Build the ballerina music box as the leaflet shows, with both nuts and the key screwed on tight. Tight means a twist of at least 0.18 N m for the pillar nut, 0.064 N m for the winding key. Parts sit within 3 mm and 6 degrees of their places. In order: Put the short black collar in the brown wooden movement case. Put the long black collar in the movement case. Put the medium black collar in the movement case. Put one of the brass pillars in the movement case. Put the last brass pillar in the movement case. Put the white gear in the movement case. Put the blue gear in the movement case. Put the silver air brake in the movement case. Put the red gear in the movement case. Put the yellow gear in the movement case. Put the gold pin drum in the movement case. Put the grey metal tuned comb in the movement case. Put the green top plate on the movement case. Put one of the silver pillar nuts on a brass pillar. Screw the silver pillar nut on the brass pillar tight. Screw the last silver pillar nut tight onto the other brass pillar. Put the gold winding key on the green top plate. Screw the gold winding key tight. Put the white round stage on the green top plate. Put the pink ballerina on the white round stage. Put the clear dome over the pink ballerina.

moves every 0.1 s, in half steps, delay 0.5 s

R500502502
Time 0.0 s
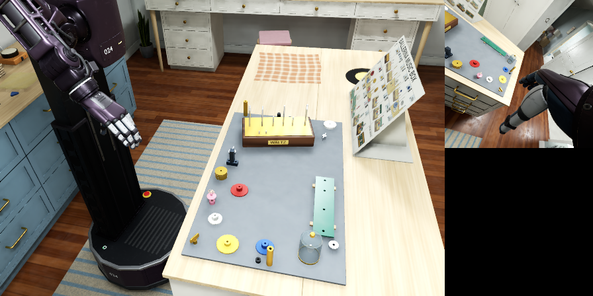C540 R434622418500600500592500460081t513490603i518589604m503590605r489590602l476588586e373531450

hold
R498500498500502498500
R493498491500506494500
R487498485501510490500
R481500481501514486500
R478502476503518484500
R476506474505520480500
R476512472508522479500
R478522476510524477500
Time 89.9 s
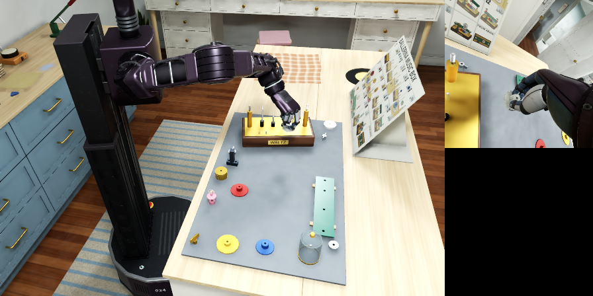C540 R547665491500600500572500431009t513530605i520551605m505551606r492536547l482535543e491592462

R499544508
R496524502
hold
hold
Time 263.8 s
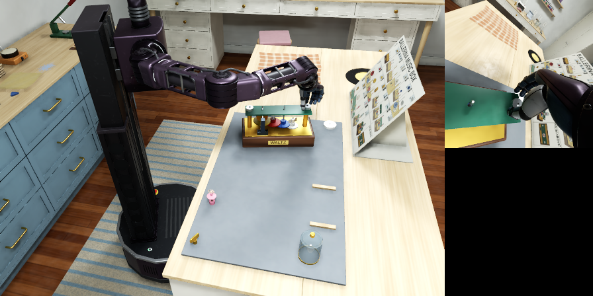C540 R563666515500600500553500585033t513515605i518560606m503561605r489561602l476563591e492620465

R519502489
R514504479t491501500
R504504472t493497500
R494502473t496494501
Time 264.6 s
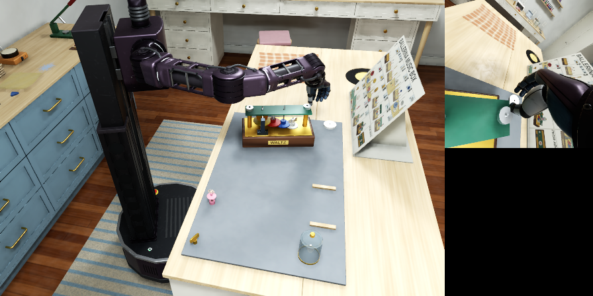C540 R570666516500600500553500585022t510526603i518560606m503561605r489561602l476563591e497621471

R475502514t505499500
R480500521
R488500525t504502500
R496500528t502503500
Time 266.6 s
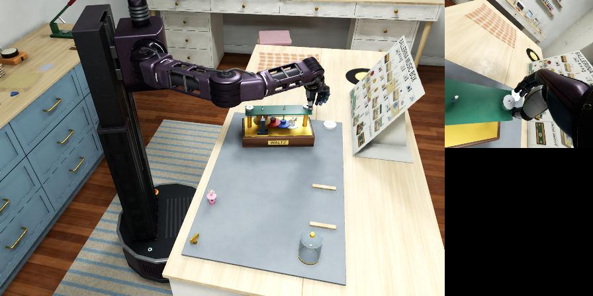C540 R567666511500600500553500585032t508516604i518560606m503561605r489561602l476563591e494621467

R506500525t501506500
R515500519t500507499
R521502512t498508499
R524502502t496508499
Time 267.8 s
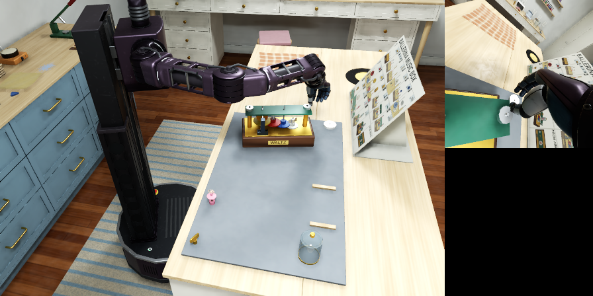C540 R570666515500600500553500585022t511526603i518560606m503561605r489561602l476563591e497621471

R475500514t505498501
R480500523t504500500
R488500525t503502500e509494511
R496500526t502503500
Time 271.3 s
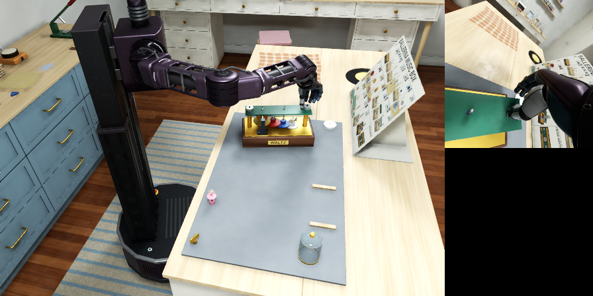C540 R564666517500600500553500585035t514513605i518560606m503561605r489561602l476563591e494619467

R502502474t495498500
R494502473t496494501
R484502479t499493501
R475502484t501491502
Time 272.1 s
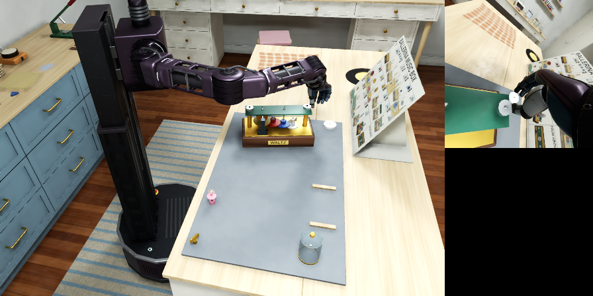C540 R570666513500600500553500585023t508525603i518560606m503561605r489561602l476563591e496621470

R488502525t503501500
R498502526t501504500e511494517
R506502523t499505500e518500523
R515500519t499505500e520502528
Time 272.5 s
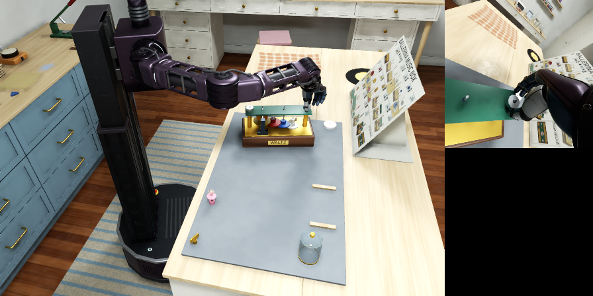C540 R565666512500600500553500585034t511514605i518560606m503561605r489561602l476563591e492621465

R519500511t497506499
R524500502t496507499
R521502490t493506499
R516502479t491502499
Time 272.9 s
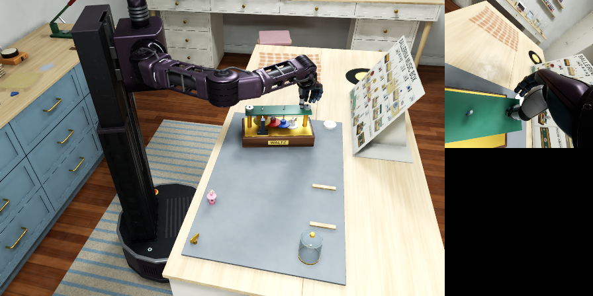C540 R564666517500600500553500585035t515513605i518560606m503561605r489561602l476563591e494619467

R504502474t491498500
R494502473t493494501
R482502479t497493501
R473500484t500493501
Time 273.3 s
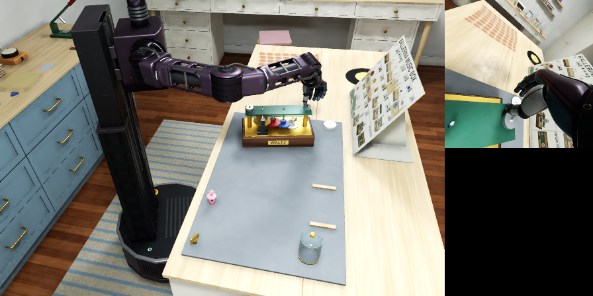C540 R569666518500600500553500585025t517523604i518560606m503561605r489561602l476563591e497620471

R467500489t503495501
R466500493t505497501
R476500496t505499500
Rt503501500
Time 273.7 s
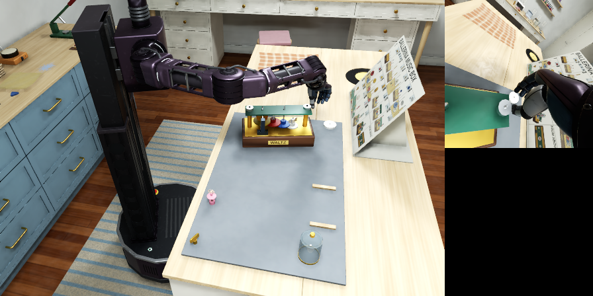C540 R570666512500600500553500585027t507521604i518560606m503561605r489561602l476563591e495621469

hold
R496502504t500501500
Rt500501500
hold
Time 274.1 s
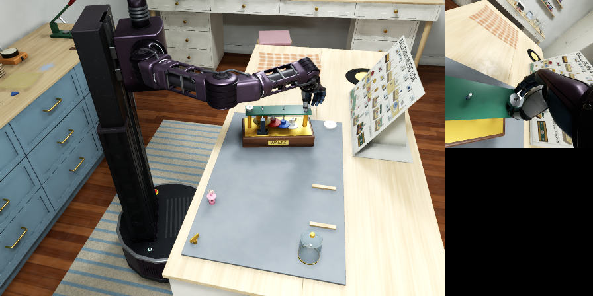C540 R564666510500600500553500585032t511516605i518560606m503561605r489561602l476563591e491620464

hold
hold
hold
hold
R494500502t500505500i499494500m501495500r500494500l500494500
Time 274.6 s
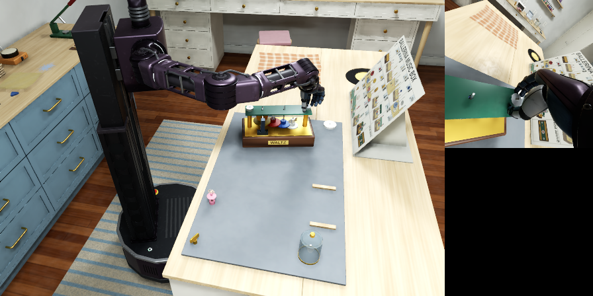C540 R564666510500600500553500585030t513518605i518560606m503561605r489561602l476563591e491621464

R492498501500506500500
R494498502500538500500t500505500i500494500m500495500r500494500l501494500
R494500504500572500500t500505500i500499499m500499500r500496500l501496500e483468485
R494500504500588500500t500501500i500497499r500495500l500495500
R496500504500592500500t501509497i499492498m500497499
R498500504500596500500t502517494i499487497m500494498
R498500502500602500500t502521492i499485496m500492497
R498500500500610500500i499486495
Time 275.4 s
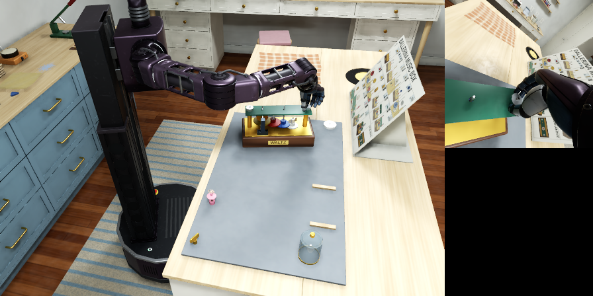C540 R564666510500600500567500574022t513522605i518556606m503556605r489554603l477556591e489617462

R498500500498612500500i499485495m500491497r500498500l500498500e541482563
R498500500498612500500e546464586
R496502500498614500500t501513496i499489497m500494498e542446605
R494500500498600498500t501515495i499488497e534450607
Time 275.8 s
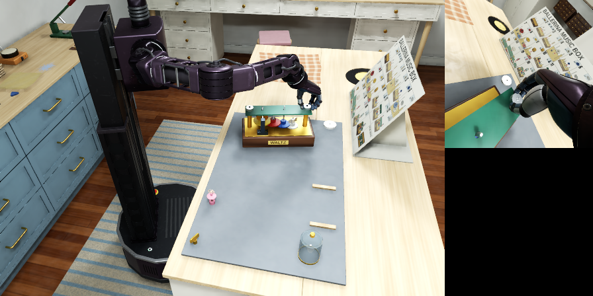C540 R564666511499600500599501517018t513526604i518555606m503557606r489550603l477552591e490611464

R494498500498566498500t502518494i499487496m501493498
R492500497500532500500t503521492i499486495m501492497e509494535
R494500498500498500500t505521492m501491497e502506498
hold
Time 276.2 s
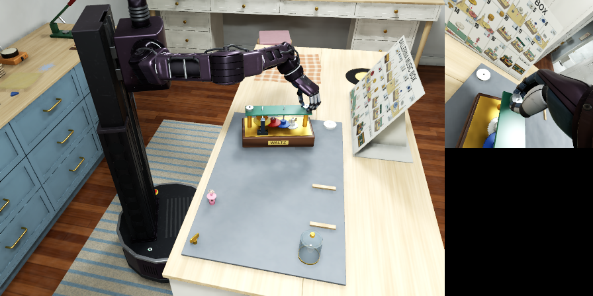C540 R564666511499600500581501441017t513526604i518554606m503557605r489549603l476550591e499603481

hold
R494500502
hold
Rt506523491
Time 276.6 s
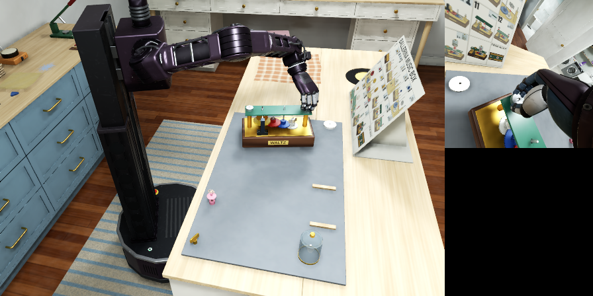C540 R565666511501600500552500414017t510526604i518553606m504557606r489548602l476550591e501599490

Rt507529487i498484494m500489496
R492500499502500502500t507529486i498483493
R492500499502508502500e501496512
R492500499502520500500e506492529
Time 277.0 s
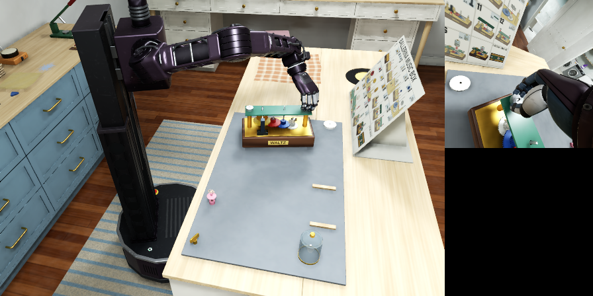C540 R565666511501600499555499417017t511525604i518553606m504557606r489548602l476550591e501599490

R492500499500518500500e506496525
hold
R492500499
R492500499502502500500
hold
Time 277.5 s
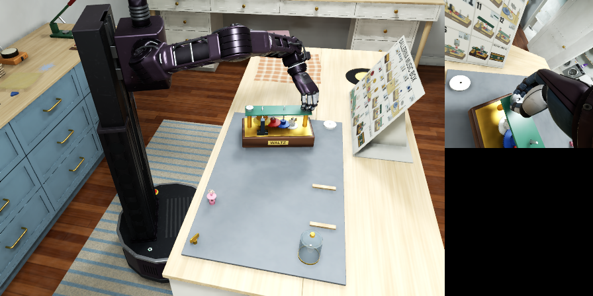C540 R565666511500600500552500414017t512526604i517554606m503557606r489548602l476550591e501597492

hold
R494500502500500500500
hold
hold
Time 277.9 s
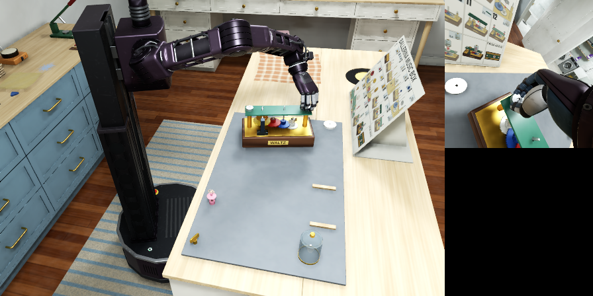C540 R565666511501600499547499412017t512526604i517554606m503557606r489548602l476550591e501597494

hold
Rt505522492i500486495m500491497
Rt502508498i500495499m500497499
Rt500499500i500501500m500501500r500501500l500501500
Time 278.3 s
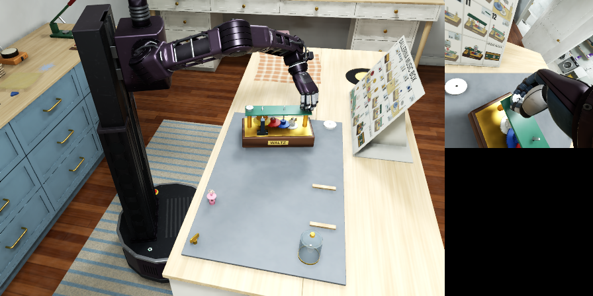C540 R565666511501600499546499411017t512526604i517554606m503557606r489548602l476550591e501597494

Rt500497500i499503500m500503500r500504500l500504500
Rt500496500i499505500m500505500r500506500l500506500
Rt501492500i499508500m500507500r500513500l499512500
Ri500507499m500503499l500510500
Rt501496500i501503499m500500499l501507500
Rt500499500i501499499
Ri500498500
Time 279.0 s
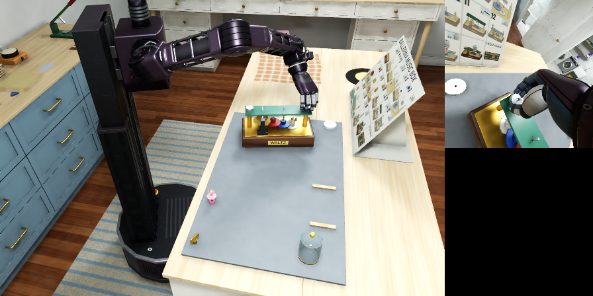C540 R565666510501600499546499411024t512522604i517558606m503560606r489552602l476554591e501597494

R496500502
hold
hold
R496502502500456502500
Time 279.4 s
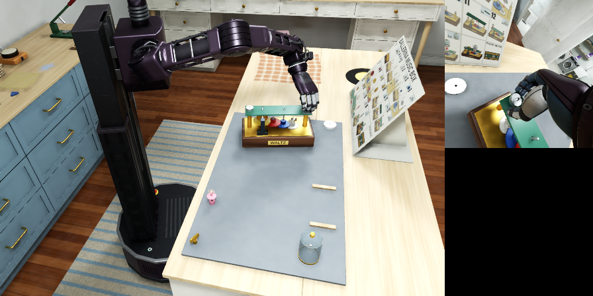C540 R565666511501600500546499411034t513516604i518563605m503563605r489562602l477564591e501597494

R494502502500412502500
R490502501500390500500e464534387
R492500501502386500500e461560381
R496500498500388500500
R498500500500396498500
R496498504502434496500
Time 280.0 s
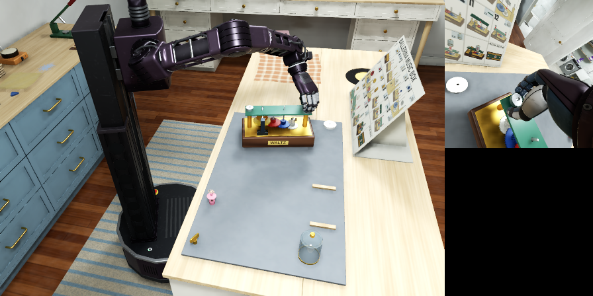C540 R565666511500600500563500422034t513516604i517562605m503563605r489562602l477564591e499596487

R496498502502474498500
R496500504500494500500
hold
hold
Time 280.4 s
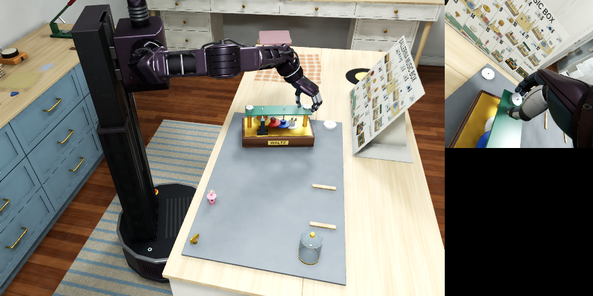C540 R564666510499600499600501491034t513516604i517562605m503563605r489563602l477564591e491605467

hold
hold
hold
hold
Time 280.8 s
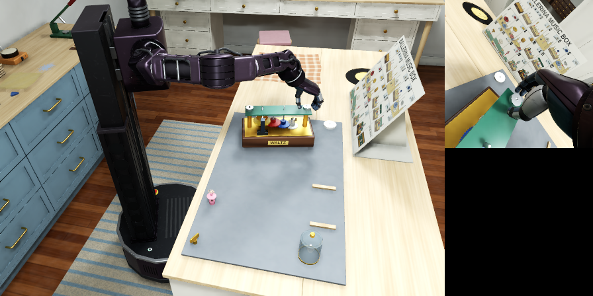C540 R564666511500600500599500512034t513516604i517562605m503563605r489563602l477564591e489606465

hold
hold
R494502504
hold
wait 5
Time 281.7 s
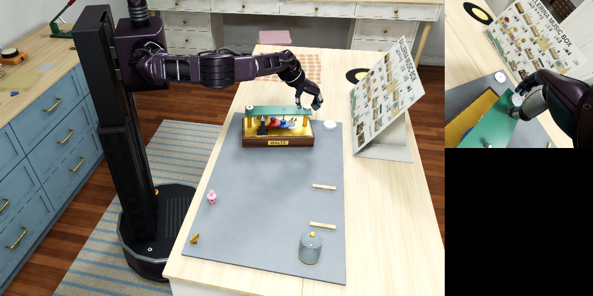C540 R564666511500600500599500511034t513516604i517562605m503563605r489563602l477564591e489606465

Rt500511500i500490500m500489500r500494500l500495500
Rt500505500i500498500m500499500r500495500
Ri500497500m500497500r500495500
R496502502t500504500r500494500l500495500
Rt500504500i501500500m500499500l500495500
Rm500501500
Rt500505498i500496499m500498499l500497500
Rt501511497i499493499m500496499
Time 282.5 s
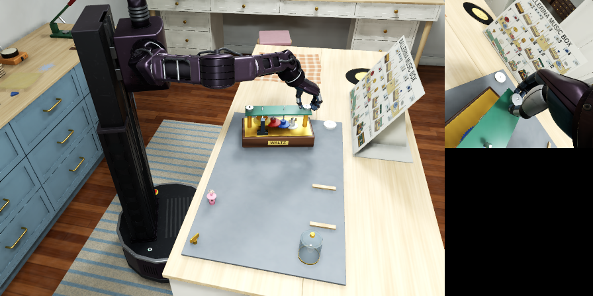C540 R564666511500600500599500511024t513522604i517558605m503559605r489558603l477560591e489606465

Rt501509497
Rt501511497
R496502504500506500500t501513496i500493498m501497499
R498502504500518500500t501514496i500492498m501496499
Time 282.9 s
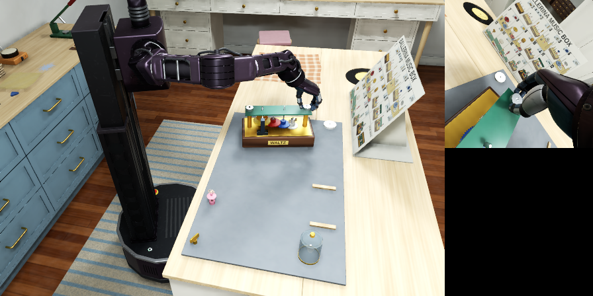C540 R564666511500600500599500511021t513524604i518557605m503558605r489552603l477554591e489606465

R498502504500526500500t501516495i500491497m500495499r500498500l500499500
R498502502500530500500m500494499
R498502502500524500500t501517494i499491497m500494498
Rt502517494
Rt504520493i499491497m500493497
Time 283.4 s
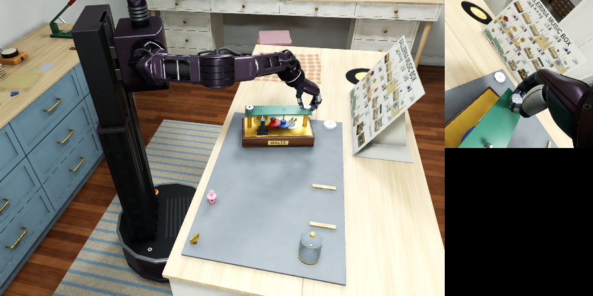C540 R564666511500600500600500506018t513525604i518555605m504557605r489552603l477553591e490606466

Rt504522492i499489497m500492497
hold
Rt505526489i499487496m501491497r500499500l500499500
Rt505529487i499485495m501490497
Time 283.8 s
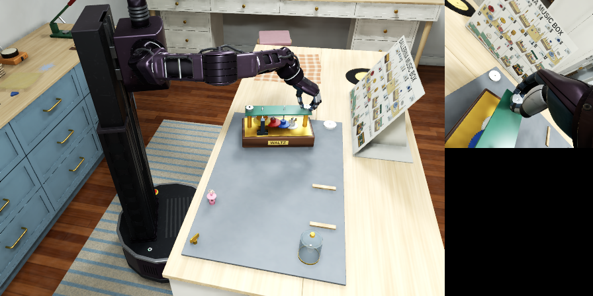C540 R564666511500600501600500490017t511526604i518554605m503557605r489551602l477552591e491605468

R496500500498502500500t506530486i499484494m501489496
R496502500498512500500e505496508
R498502500500522500500t505529486m500488496
R498502500500528500500
R498502500500528500500
R496502500500518500500
R496502498
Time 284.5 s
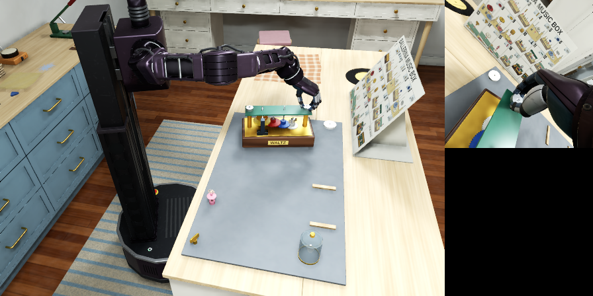C540 R564666511500600500599500489016t513527604i518554605m504557605r489550602l477551591e492605469

hold
Rt508529486m500486494
hold
R496502498498508500500
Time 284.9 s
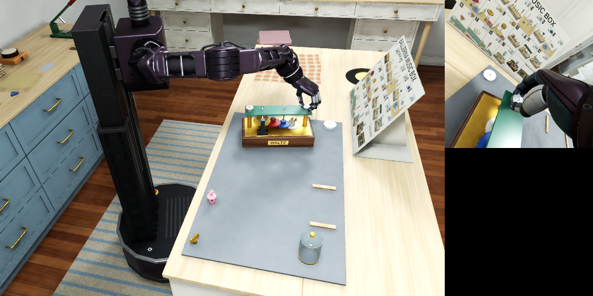C540 R564666511500600500596500472016t511527604i518553605m503557606r489550602l477551591e494604472

R494500498498520502500
R494500500500528502500e510494521
R494502500500530500500
R494500498500524500500
hold
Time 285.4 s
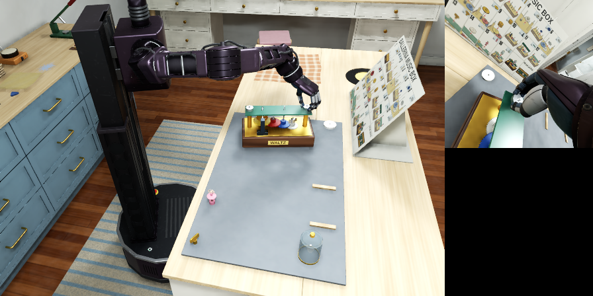C540 R564666511500600500595500470016t511527604i518553605m503557606r489550602l477551591e494604472

hold
R494500498500514500500
R494500498500526500500
R494502498498532500500
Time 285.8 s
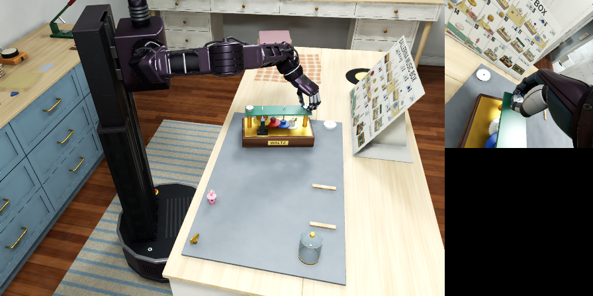C540 R564666511500600500589500454016t511528604i519553605m503558606r489550602l477551591e496603476

R494502498498530502500t509528487i498486495
R494500498500520502500
hold
hold
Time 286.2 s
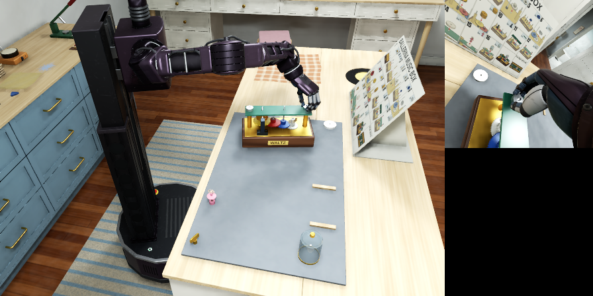C540 R564666511500600501585500447016t511527604i519553605m503558606r489550602l477551591e497603478

Rt496517490i499486494m501487496r500498500l500498500
Rt495510495i500486495r501495498
R492498503500500500500l500498500
Rt496511494i500486494m501488496r501496498l500498500
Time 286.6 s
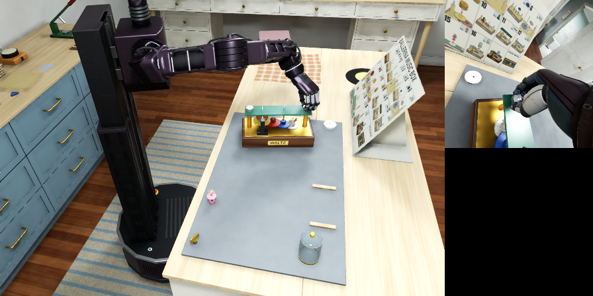C540 R565666511500600500575500434010t518533602i518551605m503558606r489550602l477551591e498603481

Rt496512493i499485494l500498500
Rm500488496
Rt497512493r500498499
Rt496507496i499489495m500491496r500501500l500502501
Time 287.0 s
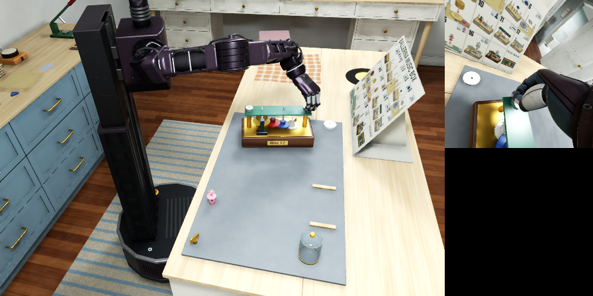C540 R565666511500600500575500434000t521545598i517549604m503555605r490548602l477549591e498603481

Rt493492503i499500499m500499498r500505500l499508501
Rt491475506i499511501m500506500r500513501l500511501
Rt491472506i500514501m500508500r500511501l500513500
R492502501t491472505i500511501m500507500r500510501l501509499
Rt493481501m501505499l501506499
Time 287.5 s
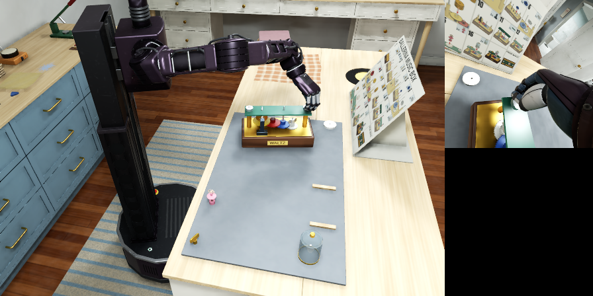C540 R566666511500600501575500434000t522544598i519549605m503554606r490547601l477548592e498603481

Rt498495500m500501499
Rt500502500m500499500l500501500
hold
hold
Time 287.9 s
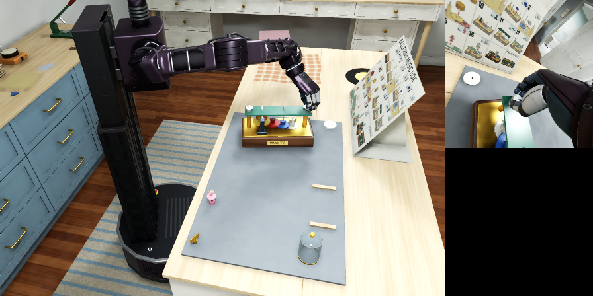C540 R564666511500600501575500434030t514519604i518561606m503562606r490559602l476562592e498603481

Rt501501500
hold
hold
hold
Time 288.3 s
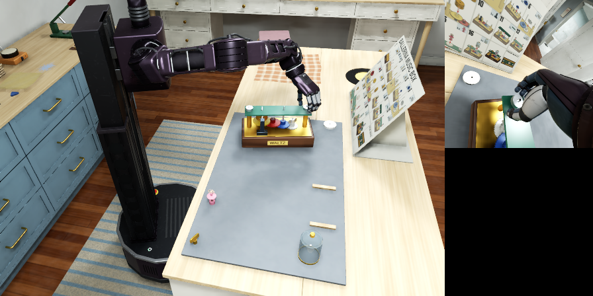C540 R565666511500600501575500434034t512516604i518562606m503563605r490562603l477564592e499603481

hold
hold
R498500502
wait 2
R494488502e500482504
R490474501e496468506
R490470503e496474504
R494476504498494500500
R498486502500456500500
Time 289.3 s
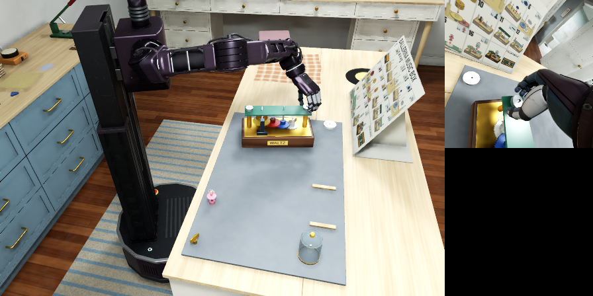C540 R565666511500600501575500434034t513516604i518562606m503562605r490562603l477564592e499603481

R498496500500414500500
R494500498500392500500
R494500500500388500500
R496502504500394500500
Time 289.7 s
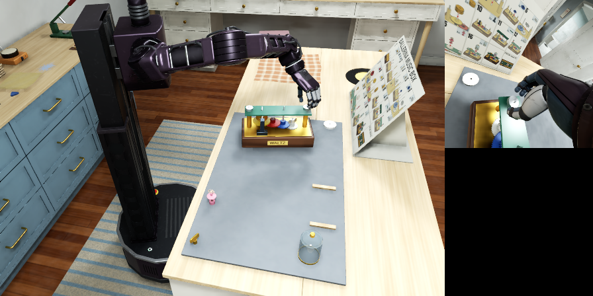C540 R564661511500600500575500434034t513516604i518562606m503562605r490562603l477564592e497597482

R498502504500402498500
R498500502502428498500
R498500502502464498500
hold
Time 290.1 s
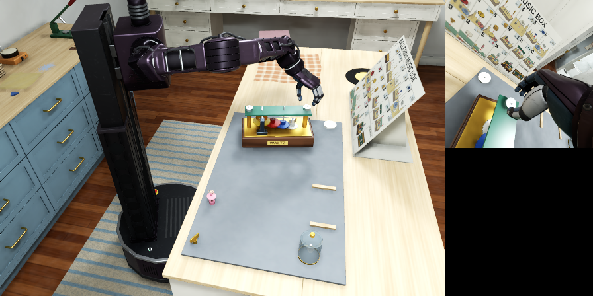C540 R564660511499600500599501488034t513516604i518562606m503562605r490562603l477564592e490601468

hold
hold
hold
hold
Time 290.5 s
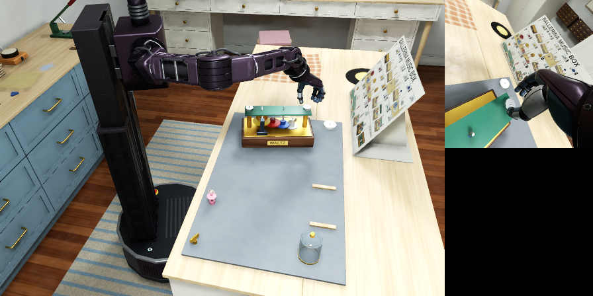C540 R564660511500600500589500546034t513516604i518562606m503562605r490562603l477564592e488607463

R494502502
hold
hold
hold
hold
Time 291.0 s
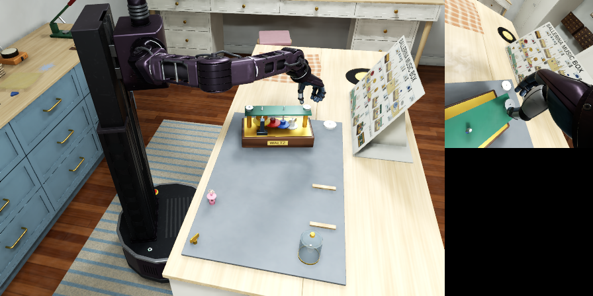C540 R564660511500600500588500547034t513516604i518562606m503562605r490562603l477564592e488607463

hold
hold
hold
hold
R496500504
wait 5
R494514500
R492526495e504510500
R492532497
R494528502
R494520504
